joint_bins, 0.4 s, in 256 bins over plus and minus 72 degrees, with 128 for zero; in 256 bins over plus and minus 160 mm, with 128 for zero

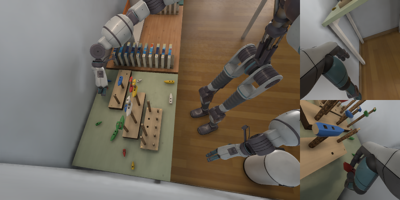R joints 73 36 -71 66 105 -45 -90, 846 -164 829, 41 7 -91, -3 100 6, 7, tips 24 37 133, 27 75 135, 9 55 80. L joints -32 13 18 121 30 -41 -13, 249 382 652, 0 0 -100, -100 0 0, 119, tips 21 14 152, 30 -130 154, 6 -130 154. Torso joints 531. Base. Camera 618 406 1627, -6 -46 -89, -96 27 -8

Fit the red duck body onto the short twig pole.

137 121 130 128 142 85 91 0 128 128 128 128 128 128 128 128 128 128 128 128 128 128 128 128 255 128 128 128 128 128 128 128 128 128 128 128 128 128
